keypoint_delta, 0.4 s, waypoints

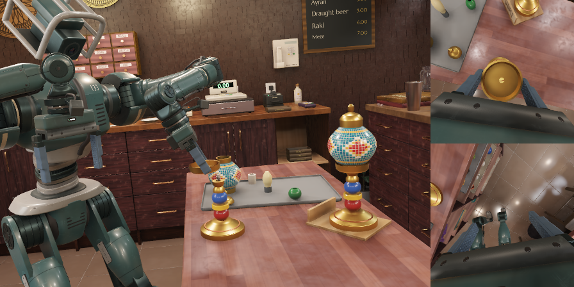R -316 181 808, 0 100 0, -64 0 -77, 110. L -48 240 1002, 46 89 6, 10 1 -100, 81. Base. Camera 430, -2 18 98, 100 8 0

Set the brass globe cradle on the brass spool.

R500500500 L531502503496502505497502495 B500500500
